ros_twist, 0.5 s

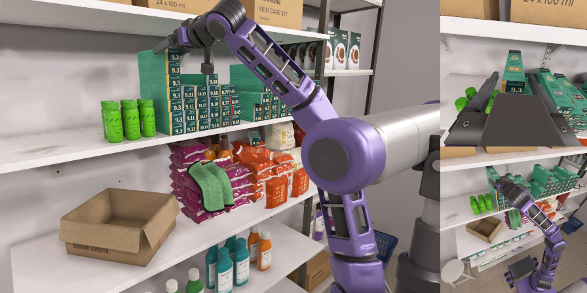R 546 127 1634, 98 1 -19, 1 -100 -1, 66. Camera -149 511 1575, 75 -61 -26, -63 -78 -1

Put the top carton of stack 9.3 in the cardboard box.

twist: {linear: {x: 0.001, y: -0.001, z: 0.000}, angular: {x: 0.00, y: 0.00, z: 0.00}}
gripper: {position: 0.033}
